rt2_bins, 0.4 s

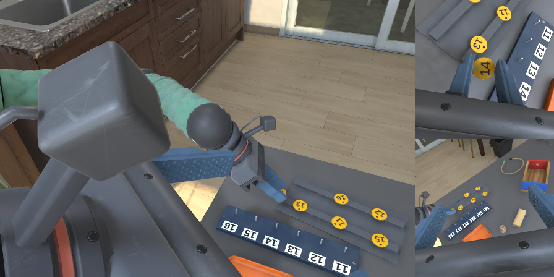R 498 -563 431, 89 12 -43, 13 -99 1, 110. L 724 -304 64, 53 -45 -72, -54 -83 12, 29. Camera 413 -665 611, 30 70 -65, 90 -43 -5

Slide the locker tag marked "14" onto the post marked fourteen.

0 128 128 128 128 128 128 0 124 121 129 138 136 121 208
